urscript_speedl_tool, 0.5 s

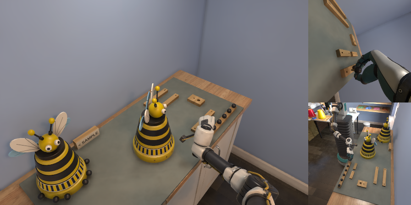R 270 844 816, 47 82 32, -7 -33 94, 20, tips 15 28 125, 24 62 125, 6 63 125, -10 43 56, -22 41 51. Base. Camera 928, -1 63 77, 100 1 0

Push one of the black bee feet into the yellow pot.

speedl(in_tool([0.005, -0.020, -0.009, 0.03, 0.37, 0.60]), a=5)
rq_move(242)
set_thumb([0.000, 0.000, 0.000])
set_index([0.000, 0.000, 0.000])
set_middle([0.000, 0.000, 0.000])
set_ring([0.000, 0.000, 0.000])
set_little([0.000, 0.000, 0.000])
set_base([0.000, 0.000, 0.000])
